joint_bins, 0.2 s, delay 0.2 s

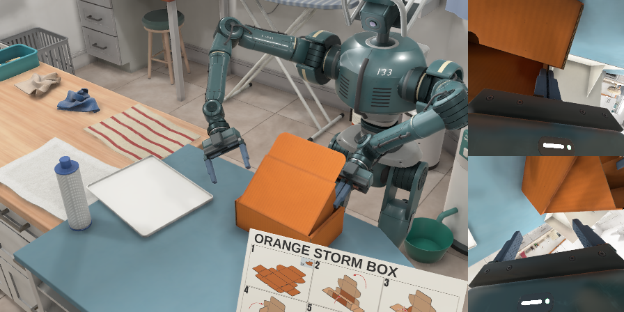R joints 121 44 -146 95 -155 -19 108, 586 -165 147, 50 71 -49, -55 70 45, 100. L joints 114 25 -139 131 -164 83 138, 491 130 116, 93 2 -38, -5 100 -7, 2. Torso joints 479. Base. Camera 1574 720 1086, -63 -55 -55, -64 77 -4

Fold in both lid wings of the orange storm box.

108 107 135 91 131 87 133 232 128 128 128 128 128 128 128 0 128 128 128 128
